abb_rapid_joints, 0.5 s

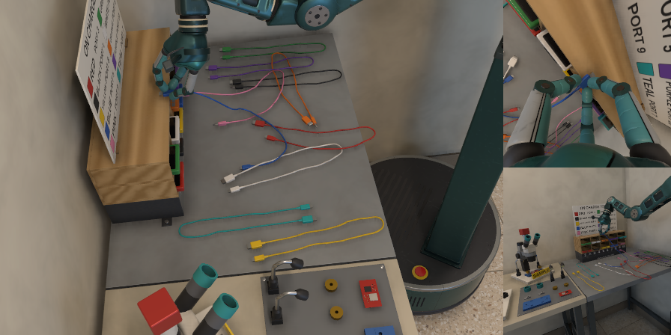R joints -39 55 65 35 -107 69, 532 442 220, 40 28 -87, 86 -45 25, 11, tips 0 -19 154, 9 5 152, -10 6 152. Torso joints 635. Base. Camera -121 1105 1058, 35 -51 -78, -86 -50 -6
MoveAbsJ [-39.4,54.8,64.6,34.8,-107.0,69.3], vmax, fine, tool0;
g_MoveTo 10.9;
Set_thumb [0.0,-19.4,153.6];
Set_index [8.6,4.9,152.3];
Set_middle [-10.3,6.0,151.6];
Set_torso [635.5];
Set_base [0.0,0.0,0.0];

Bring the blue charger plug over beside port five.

MoveAbsJ [-39.0,49.7,72.4,34.5,-105.1,67.4], vmax, fine, tool0;
g_MoveTo 0.0;
Set_thumb [0.0,-4.6,147.2];
Set_index [9.8,5.6,152.8];
Set_middle [-5.9,3.9,149.5];
